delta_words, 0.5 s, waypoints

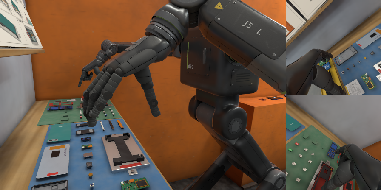R -273 180 989, 0 100 0, -94 0 -33, 72, tips 15 -12 123, 15 106 124, 6 43 75, -10 40 67, -21 39 62. L -29 110 324, 0 100 0, 95 0 30, 96, tips 15 12 123, 21 -106 124, 4 -106 125, -13 -107 122, -28 -104 102. Base. Camera 316, 1 23 97, 100 -3 0

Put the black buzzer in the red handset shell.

R left 12 down 15 away 12 ccw 1 close 27t500518498i500479494m500500500r500500499l500500498 L right 0 B500500500
